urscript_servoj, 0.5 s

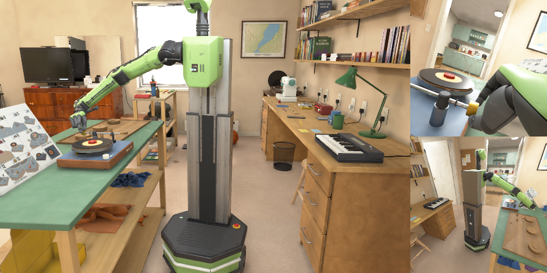R joints -34 68 45 74 73, 290 -572 102, 41 44 -80, 84 17 52, 10, tips 16 30 124, 16 65 125, 7 45 63, -10 43 56. Torso joints 749. Base. Camera 1485 411 475, -93 -26 -27, -27 96 0
servoj([-0.5856, 1.1833, 0.7913, 1.2905, 1.2782])
rq_move(229)
set_thumb([0.016, 0.030, 0.124])
set_index([0.016, 0.065, 0.125])
set_middle([0.007, 0.045, 0.063])
set_ring([-0.010, 0.043, 0.056])
set_torso([0.749])
set_base([0.000, 0.000, 0.0000])

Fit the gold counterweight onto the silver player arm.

servoj([-0.5230, 1.1172, 0.7434, 1.3903, 1.2271])
rq_move(255)
set_thumb([0.018, 0.044, 0.120])
set_index([0.017, 0.051, 0.120])
set_base([0.000, 0.000, 0.0002])
